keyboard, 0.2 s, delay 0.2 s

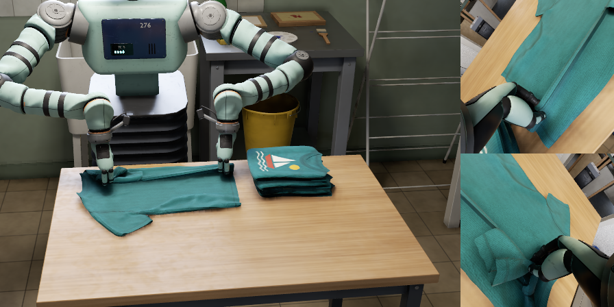R -320 915 1612, -9 93 37, 21 38 -90, 0, tips 14 36 103, 18 47 105, 4 46 104. L -4 919 1690, -1 93 37, -4 -37 93, 0, tips 13 -36 103, 18 -46 105, 3 -45 104. Base. Camera 941, 1 46 89, 100 -2 0

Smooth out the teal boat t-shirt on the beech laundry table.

R> s3 k2 z11 thumb 0 -7 2 index 0 6 2 middle 0 4 1 L> d1 s3 k2 z11 thumb 0 7 0 index 0 -6 0 middle 0 -3 0
